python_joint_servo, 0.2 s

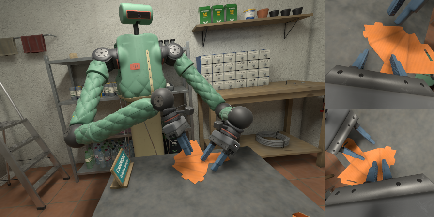R joints 42 18 -52 105 -140 88 8, 756 79 840, 30 32 -90, 78 -62 4, 14. L joints 26 31 -27 98 -106 81 -54, 761 156 776, 6 -67 -74, -100 -9 0, 62. Torso joints 686. Camera 1266 -100 1134, -96 18 -23, 21 97 -10
right.servo_j([0.726, 0.321, -0.907, 1.825, -2.437, 1.532, 0.135])
right.gripper.move(0.014)
left.servo_j([0.446, 0.541, -0.472, 1.715, -1.852, 1.417, -0.944])
left.gripper.move(0.062)
torso.move(0.686)

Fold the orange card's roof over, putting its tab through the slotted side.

right.servo_j([0.717, 0.310, -0.898, 1.802, -2.529, 1.537, 0.254])
left.servo_j([0.442, 0.541, -0.476, 1.716, -1.860, 1.412, -0.947])
